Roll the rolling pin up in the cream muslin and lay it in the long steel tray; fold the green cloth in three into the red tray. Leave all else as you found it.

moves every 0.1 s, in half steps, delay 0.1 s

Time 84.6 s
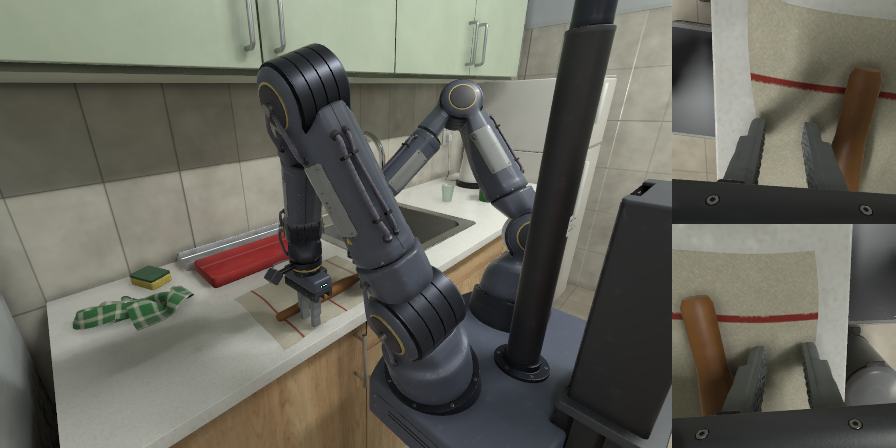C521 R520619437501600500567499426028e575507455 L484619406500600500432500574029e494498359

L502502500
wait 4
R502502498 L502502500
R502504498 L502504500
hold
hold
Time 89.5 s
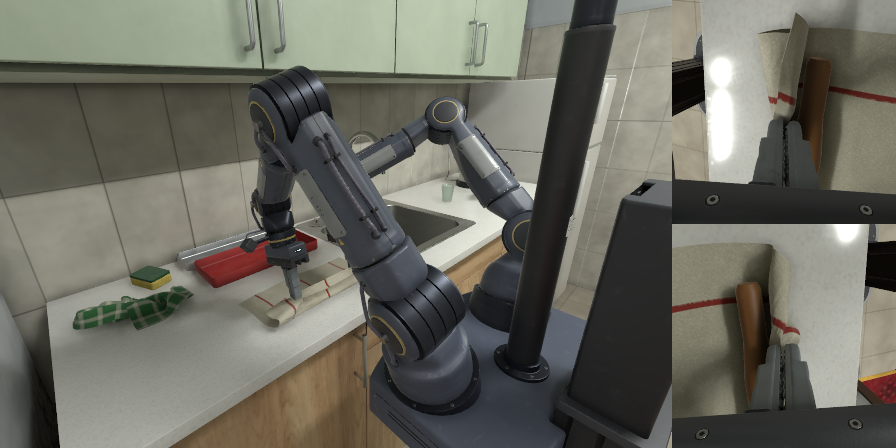C521 R510608448519596479565471429002e569517465 L475608416519596479435529571002e487504371

R464514543486500487500 L463512540486500485500
R469520537484502485500 L470520535486500487500
R477528526484502485500 L477528526486500487500
R485530518486500487500 L485530516484500487500
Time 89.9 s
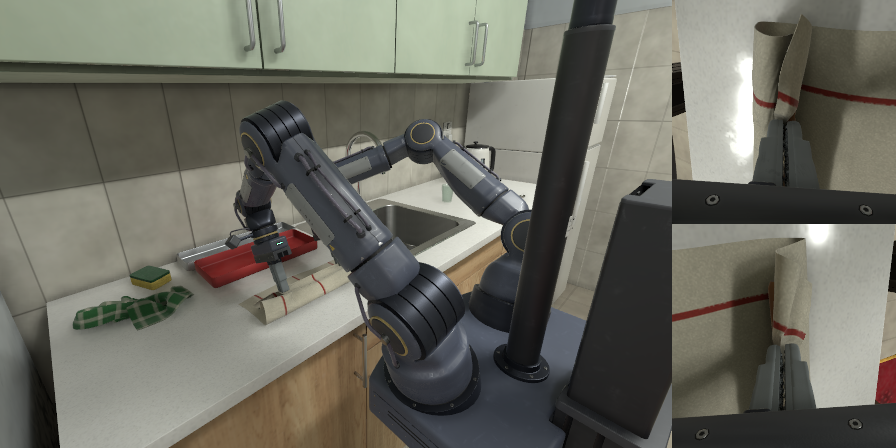C521 R502611457529590468561457433002e558531469 L466611426529590469439543567002e479515385

R492528511486500487500 L490528510484502487500
R495522507486500487510 L495522507486502487510
R497512506491500492506 L497512504491500492506
R499506504497500495510 L497504504496500497510
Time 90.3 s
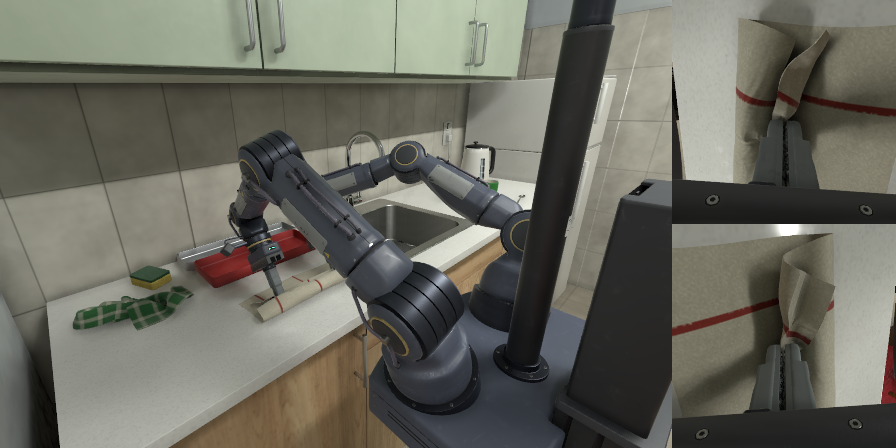C521 R499617460537583459556444439002e550543470 L464617429537583459444556562002e474527394

R499500504 L497500504
R497500504502500500511 L499500504500500500506
L499500504
R496500501 L501500506502498502500
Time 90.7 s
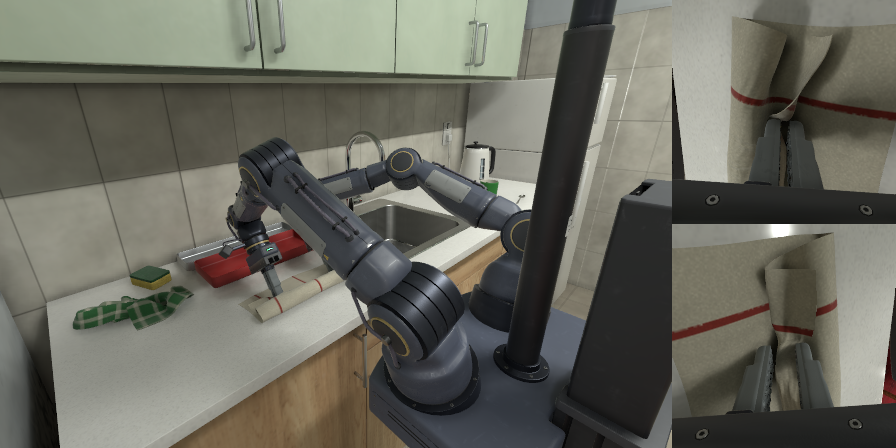C521 R498617462539582457555442439018e548546469 L463618430539582457445558561005e473529396

R478498496506506503500 L508496522503494507500
R461490489511512504500 L516490539504488513500
R464468486515514505500 L518468538505486515500
R480446484517516505500 L517446521505484515500
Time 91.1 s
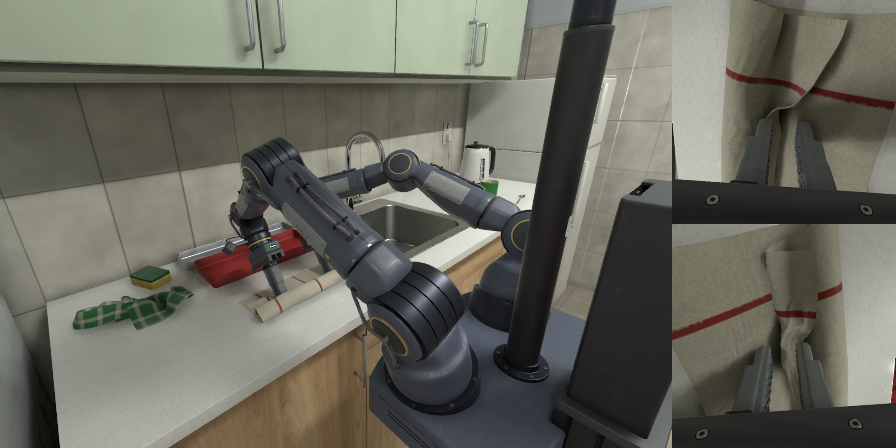C521 R493617461536584459553446435019e546547467 L464617434537584460440554559018e475529397

R506442475517516505500 L526444492505484515500
R529456464516516503500 L536456470505484517500
R540480458516514503500 L542478459505484517500
R539498460515514505500 L539498460505486515500
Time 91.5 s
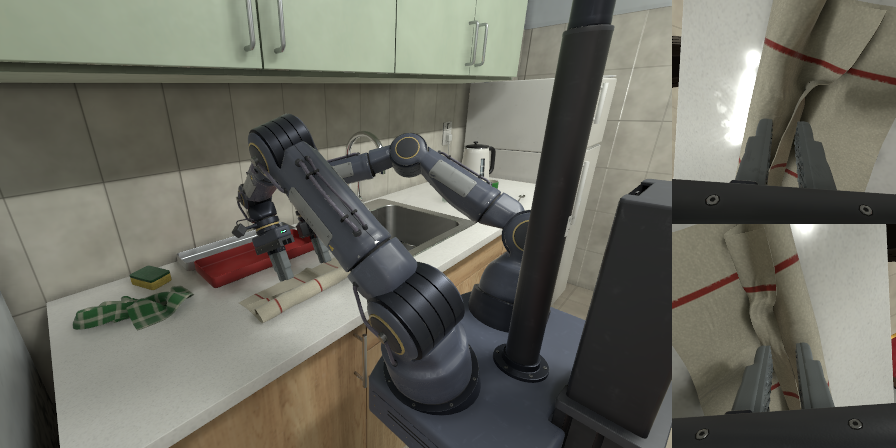C521 R493607456530589466546456423019e551534464 L469607434531589468428544553018e481517390

R534506467515516505500 L532506465505486515500
R527506474513516504500 L525504472504486513500
R517502485 L515502484503490509500
R507500493504502501500
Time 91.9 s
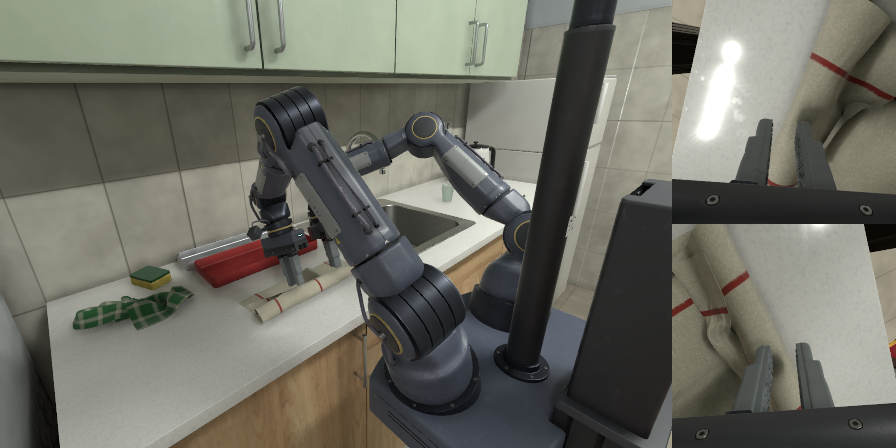C521 R500607449524594474538466414019e559523462 L475607426524593474418534546018e486508382

hold
R502500500500500500500
R502500500 L502500498
R500514502 L500514500
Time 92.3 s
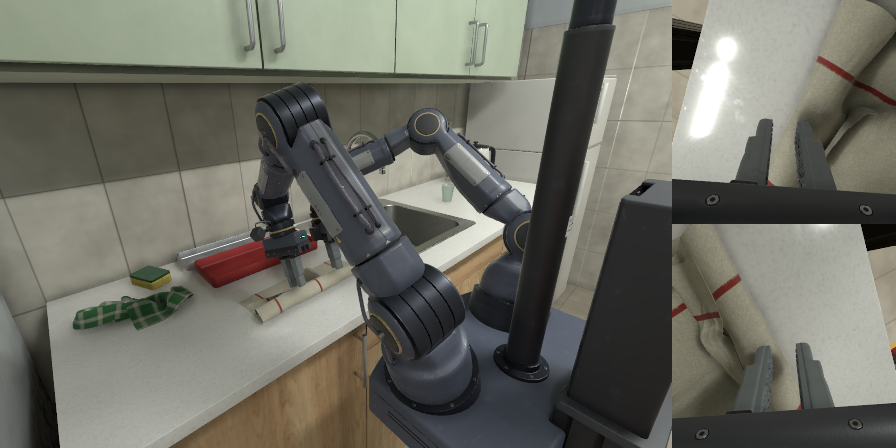C521 R500608448523594475537468413019e559522461 L476608426523594475417533545018e487508381

R495526505 L497526506
R487524518 L487524516
R477516528 L477516528
R467518539 L467518539
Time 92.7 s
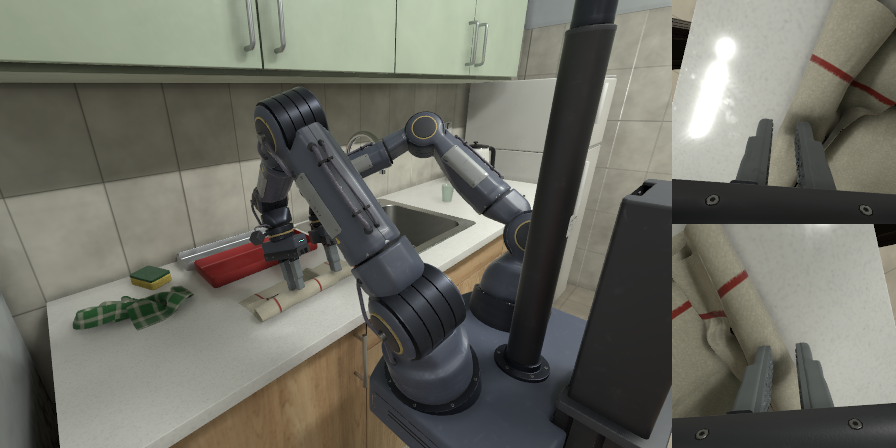C521 R499610450523594475537468413018e557524462 L474610428523594475417532545018e485510383

R460518544 L460518544
R460516544 L460518542
R465516541502500500497 L465516539
R480514523 L480498523
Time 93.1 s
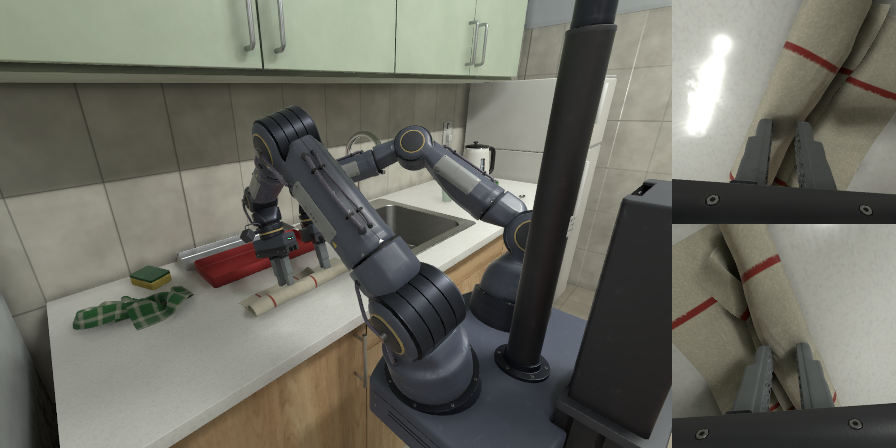C521 R492612458523594474537467413019e551533463 L467612436523594475417533545018e481517391

L498482502
L527468472
L547470449
L537494462
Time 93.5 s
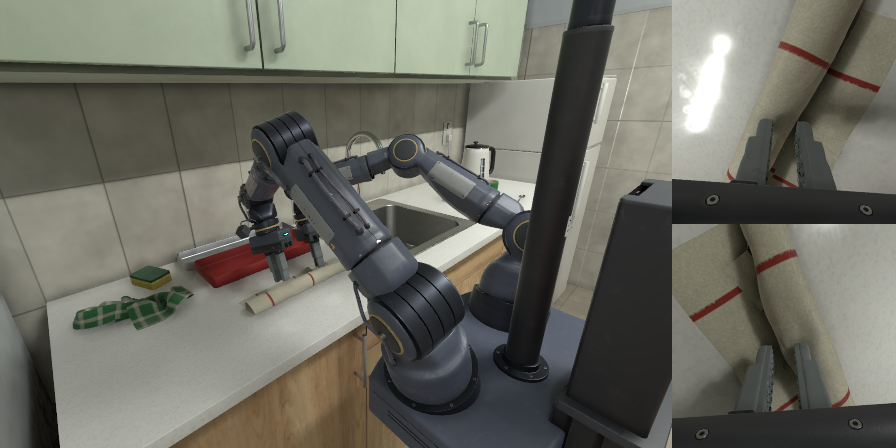C521 R487614462523594474537467413016e548537463 L465610437524594475417533545018e482516391

R502504498 L515518484
R502492500 L502520498
R507478493500500500503
R527468470
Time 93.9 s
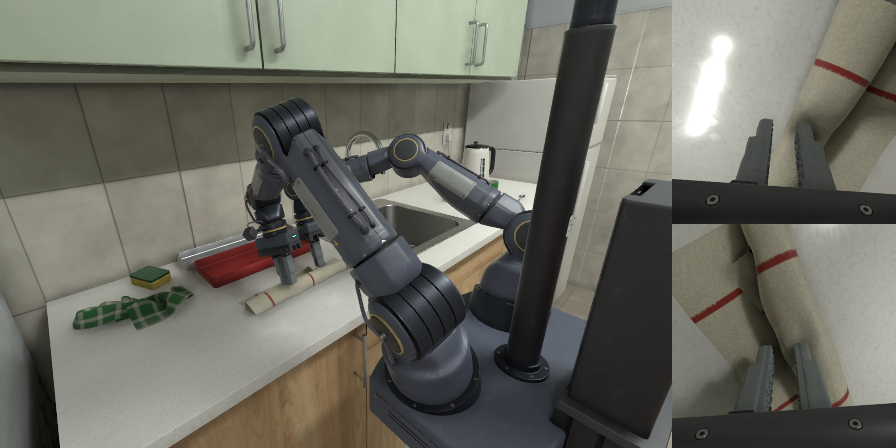C521 R488613462523594475537467413016e548536463 L469610433523594475417532545017e484513387

R545470451
R537494462
R515516486 L502512500
R492522513 L492514513
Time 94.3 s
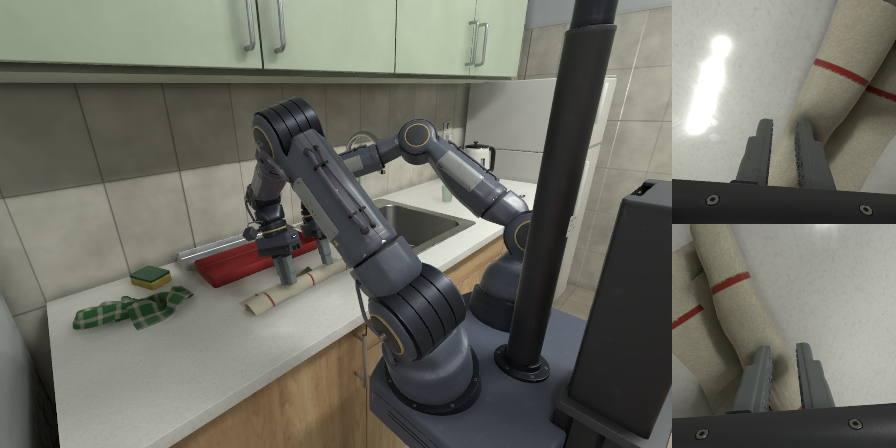C521 R494609455523594475537468413019e554528462 L470610433523594475417532545017e484513387

R477516526 L479518525
R465520539 L467522537
R460522544 L462524542
R460522544 L462524542
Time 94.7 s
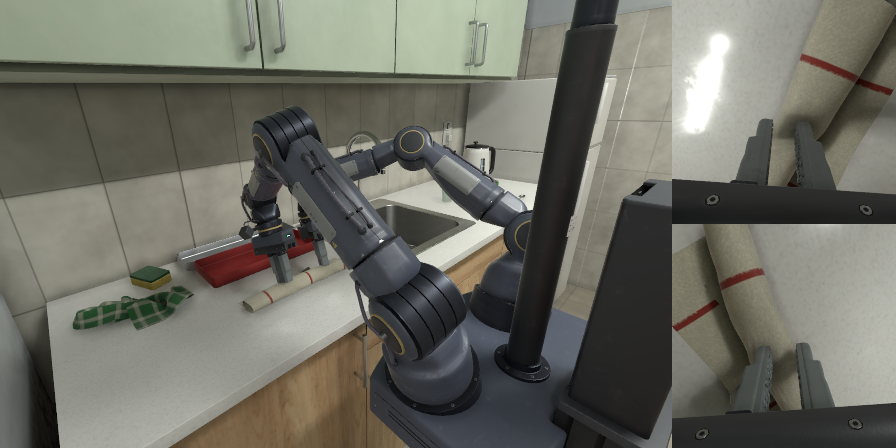C521 R489611460522594475537468413019e550533463 L465611438523594475417532545017e481517391

R465516539500500500497 L465518539
R477502526 L475502526
R492484509 L492484509
R520470477 L523472475
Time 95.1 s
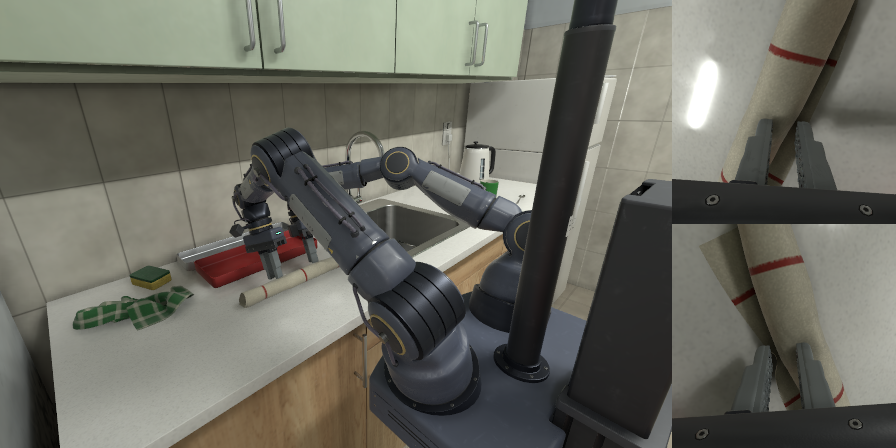C521 R482613469523594474537467413019e543545462 L457613446524594474417533545018e478525398

R547470449 L547470449e525444462
R544480457 L540482458
L517492485
hold
